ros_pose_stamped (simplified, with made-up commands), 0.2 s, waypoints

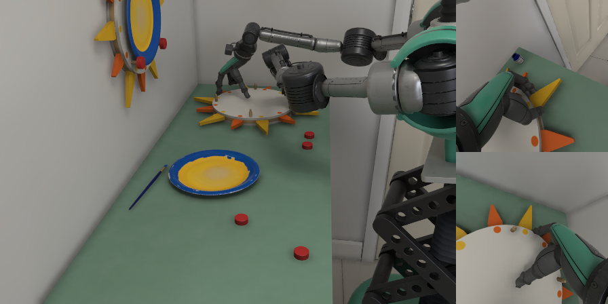R 720 -215 35, -19 3 -98, 97 -16 -19, 96, tips 15 -12 123, 24 107 124, 6 108 125, -10 40 66, -22 39 60. L 500 -219 22, -3 0 -100, 7 100 0, 30, tips 22 -24 124, 23 -69 125, 7 -68 125, -10 -43 56, -22 -42 51. Base. Camera 18 1131 603, 42 -78 -46, -89 -46 -3
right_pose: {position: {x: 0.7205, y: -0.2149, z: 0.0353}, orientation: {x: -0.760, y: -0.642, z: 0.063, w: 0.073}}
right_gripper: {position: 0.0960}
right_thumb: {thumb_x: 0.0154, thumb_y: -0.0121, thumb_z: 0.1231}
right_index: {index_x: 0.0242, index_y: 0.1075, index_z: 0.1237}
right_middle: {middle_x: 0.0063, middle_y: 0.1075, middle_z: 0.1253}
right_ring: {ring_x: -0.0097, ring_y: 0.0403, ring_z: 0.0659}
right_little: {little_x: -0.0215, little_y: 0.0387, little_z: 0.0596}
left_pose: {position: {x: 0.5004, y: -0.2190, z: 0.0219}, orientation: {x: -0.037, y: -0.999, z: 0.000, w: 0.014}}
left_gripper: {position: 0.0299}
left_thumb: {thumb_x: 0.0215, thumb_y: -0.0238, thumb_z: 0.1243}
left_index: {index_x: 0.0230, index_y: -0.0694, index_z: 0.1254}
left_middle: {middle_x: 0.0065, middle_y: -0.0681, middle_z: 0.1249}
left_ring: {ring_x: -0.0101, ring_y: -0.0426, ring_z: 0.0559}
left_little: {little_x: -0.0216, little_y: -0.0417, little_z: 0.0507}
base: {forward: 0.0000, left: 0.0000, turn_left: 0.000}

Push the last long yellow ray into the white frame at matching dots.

right_pose: {position: {x: 0.7201, y: -0.2160, z: 0.0333}, orientation: {x: -0.762, y: -0.640, z: 0.068, w: 0.076}}
right_gripper: {position: 0.0899}
right_thumb: {thumb_x: 0.0155, thumb_y: -0.0122, thumb_z: 0.1235}
right_index: {index_x: 0.0212, index_y: 0.0870, index_z: 0.1286}
right_middle: {middle_x: 0.0057, middle_y: 0.0975, middle_z: 0.1269}
right_ring: {ring_x: -0.0098, ring_y: 0.0405, ring_z: 0.0650}
right_little: {little_x: -0.0211, little_y: 0.0388, little_z: 0.0590}
left_pose: {position: {x: 0.5033, y: -0.2180, z: 0.0215}, orientation: {x: -0.030, y: -1.000, z: -0.002, w: 0.007}}
left_gripper: {position: 0.0160}
left_thumb: {thumb_x: 0.0211, thumb_y: -0.0328, thumb_z: 0.1218}
left_index: {index_x: 0.0221, index_y: -0.0644, index_z: 0.1244}
left_middle: {middle_x: 0.0056, middle_y: -0.0636, middle_z: 0.1234}
left_ring: {ring_x: -0.0102, ring_y: -0.0428, ring_z: 0.0557}
left_little: {little_x: -0.0212, little_y: -0.0418, little_z: 0.0506}
base: {forward: -0.0001, left: 0.0002, turn_left: 0.000}
